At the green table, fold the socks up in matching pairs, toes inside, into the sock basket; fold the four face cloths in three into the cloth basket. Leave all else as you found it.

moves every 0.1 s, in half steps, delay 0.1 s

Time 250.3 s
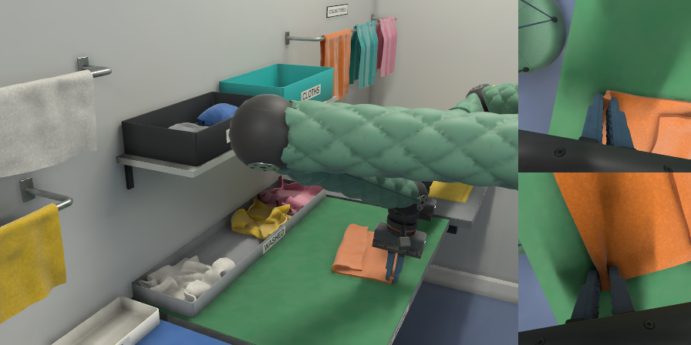C520 R598671575492600504411491545009e681596668 L577671526493600504409492540006e505555445

R506506496500500498497
hold
hold
R502486498495494486500 L500486498495496488500
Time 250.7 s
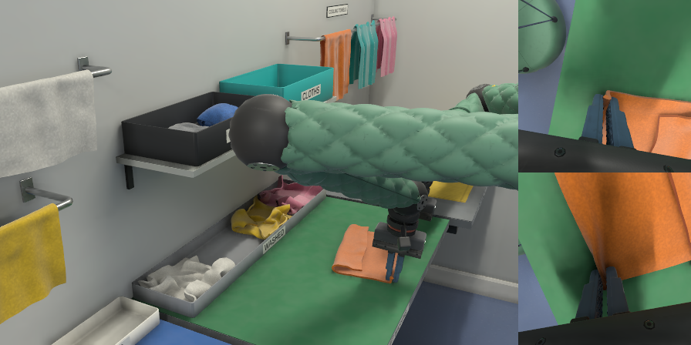C520 R598671575492600504411491545007e681596668 L577671526493600504409492540006e505555445

R496468500490490479497 L494468500490494479500e500476474
R482458505488492475500 L484460503490494475500e499470464
R473456508488496475500 L479460508490498475500e499482466
R463458513490498475500 L469464513490500475500e500496470
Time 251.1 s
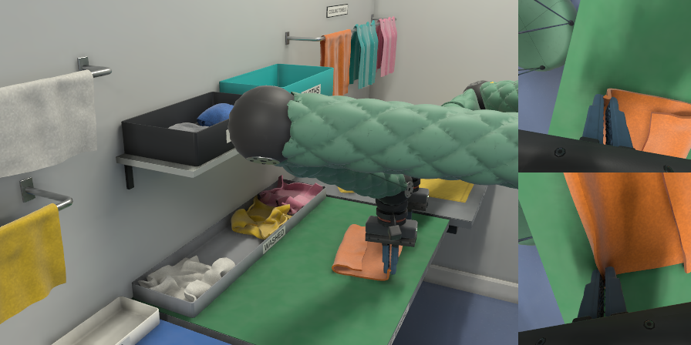C520 R596665576506600498409506541004e678593668 L575665526506600498407507537005e505551440

R457466516490500477500 L463470513490500475500e498502470
R451472518490500477500 L459474515490500475500
R447476520490500477500 L455478518490500475500
R447486520490500477500e443498487 L455486518492500475500
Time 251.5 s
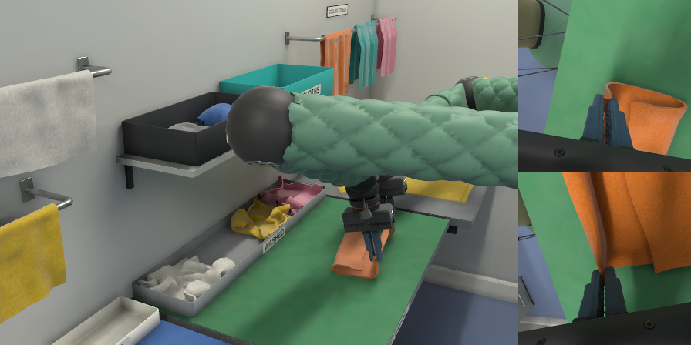C520 R587658580523597490411525539004e670589668 L567659530524596490410526536005e505550434

R447494520490500477500e441500485 L455492518492500477500
R449500518490500477500 L457500516490500477500
R453508518490500477500 L461508515490500475500
R461516515492500477500 L465516513490500475500
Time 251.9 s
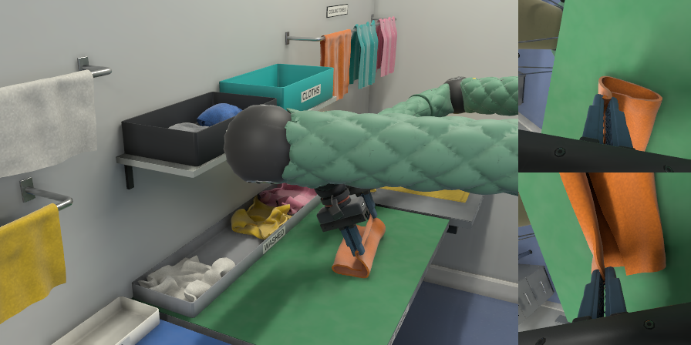C520 R576658585539591483417542537004e659589665 L558658534541590483417544533005e504556432

R469522513492500477500 L473520508492500477500e498550520
R479528508490500479500 L482524505490500477500e498546524
R488530503490500479500 L490526503490500479500
R496522500495500486500 L496520500495500486500
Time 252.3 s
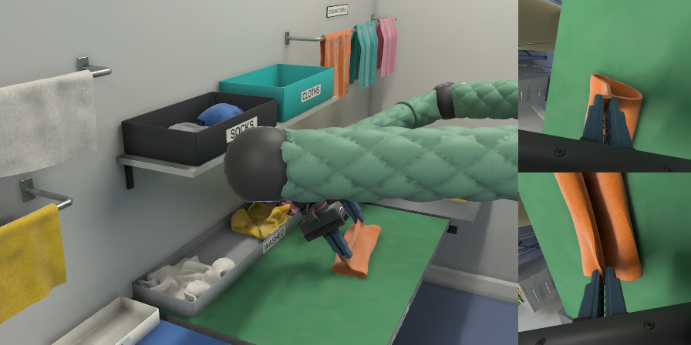C520 R569663587553582476425558533004e650592661 L552663536556580478426560530005e504564434

hold
hold
L504498498500500500500
L502498498
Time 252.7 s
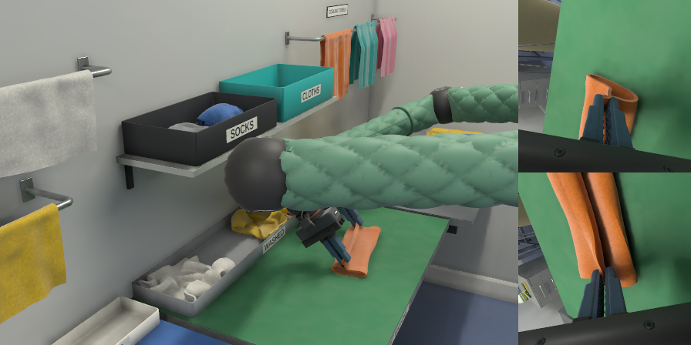C520 R569665587556579475428561532004e648595660 L552665536559577477428564529005e504568435

hold
hold
R498498500 L498498498
R494496500 L496498500
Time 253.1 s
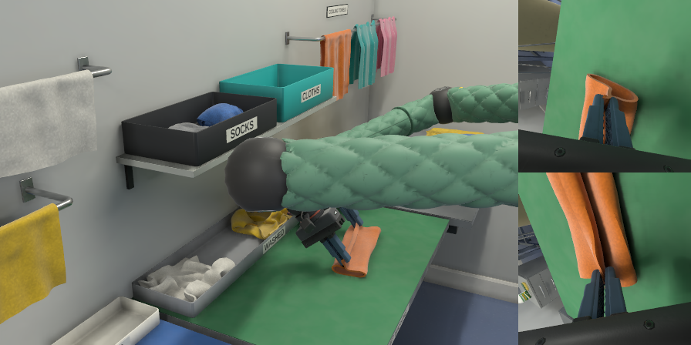C520 R569665588556579475428561532004e647595660 L552665536559577477429564529005e504569435

R492496503 L494498500
R490496503 L494498500
hold
hold
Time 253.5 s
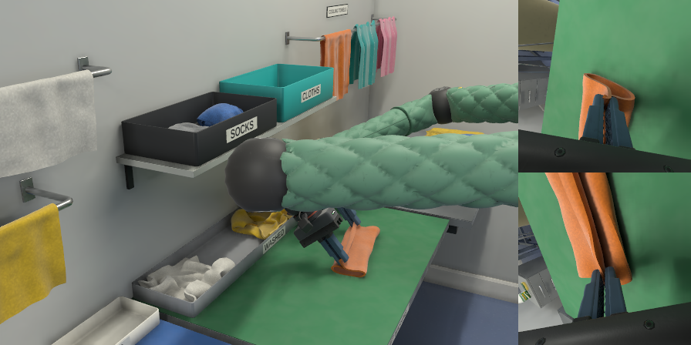C520 R567665589556579475428561532004e646595659 L550665537559577477429564529005e504569435

hold
R502498498500500500520 L502496498500500500519
hold
hold
hold
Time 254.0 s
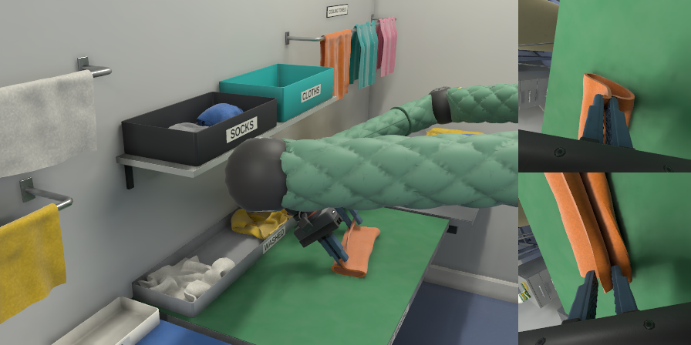C520 R567665589556579475428561532024e646595659 L550665537559577477429564529010e504569435

hold
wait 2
R490484501502500504500 L490484501500500504500
R482472505505500508500e484482495 L478470506503500508500
R478464506505500512500 L474462506505500510500
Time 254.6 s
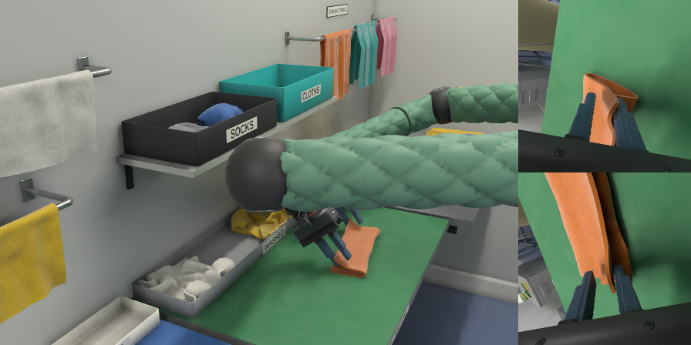C520 R566664589555580476427560532024e646595659 L550664537559577476428563529024e504568435

R482468503505500514500 L476466502505498512500
R488474497507498515500 L477472492507494517500
R493480493507498517500 L475476484510490523500
R499484486508498519500 L476480476510488527500e503458464
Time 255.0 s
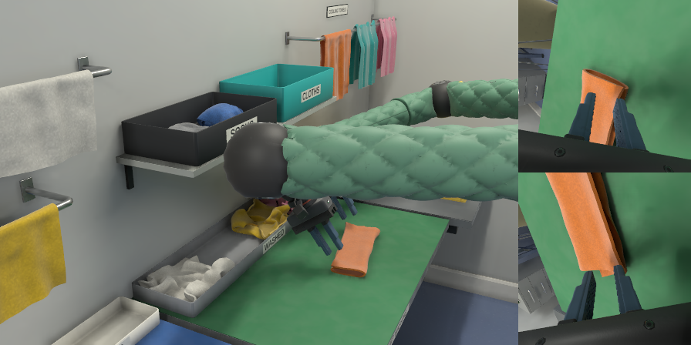C520 R562658590548586479422552534024e646590660 L544657538552583481422555530024e504562432

R503484486510498519500 L478480474510488529500
R503486484510498521500 L478480474510488529500
R501484484508498521500 L476480472510486529500
R501486484508498519500e504490502 L476482472510486529500
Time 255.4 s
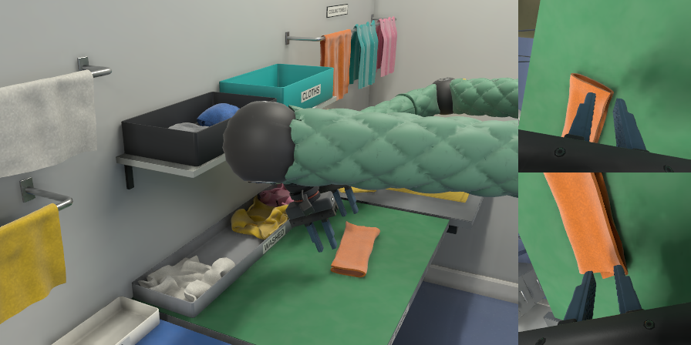C520 R562656587535593486415538536024e649588662 L539653533535593492410536526024e505552422

R501486484508498519500e500488500 L476480472510488529500
R501486482508498519500 L474480472510486527500
R502488480508500519500 L475484470510484525500
R502488474507498515500 L473482470508480519500
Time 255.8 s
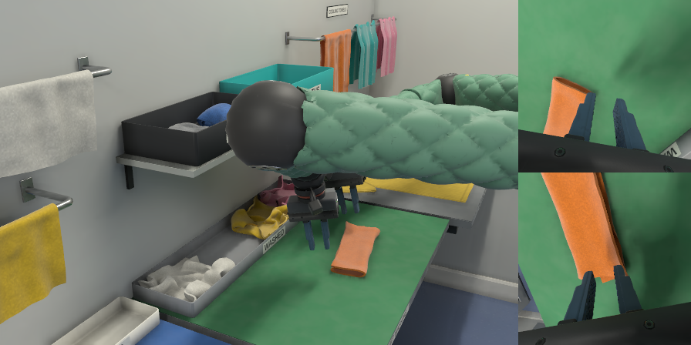C520 R562653584521597491410523536024e651585663 L534650527515599501403515518024e507544413

R501494466505498512500 L475484468507476511500
R501496460503498510500 L473484466507474509500
R503496458503498510500 L471486466507472507500e511496459
R503496460505498510500 L473486468504472506500
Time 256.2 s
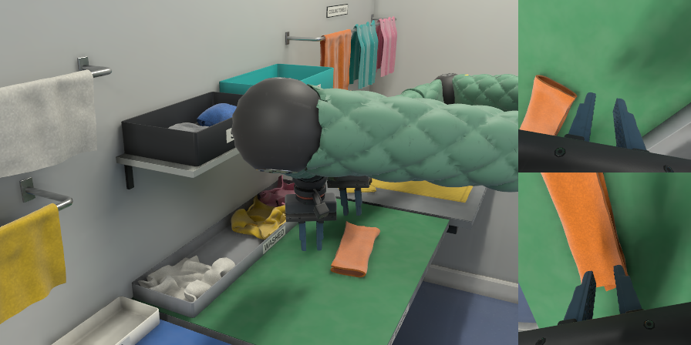C520 R562652577512599495408513536024e650585662 L528647521503600509400503502024e509541401

R505498459503498510500 L475486466504472506500
R503498458503498510500 L473486466504470506500
R505496457503498508500 L473486466506470505500
R503496460503498508500 L473486466507472507500
